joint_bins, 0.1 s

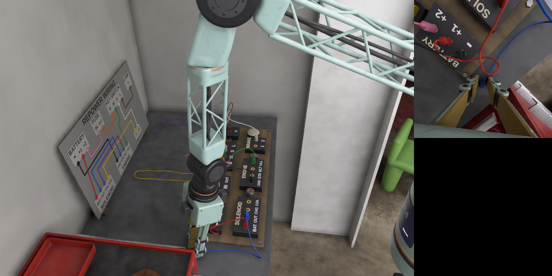R joints -1 62 115 -46 -8 -167, 745 49 27, 15 10 -98, -56 83 0, 29. Torso joints 332. Base. Camera 528 738 1027, 17 -77 -61, -98 -18 -6

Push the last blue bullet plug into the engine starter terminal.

128 128 128 128 128 128 0 128 128 128 128
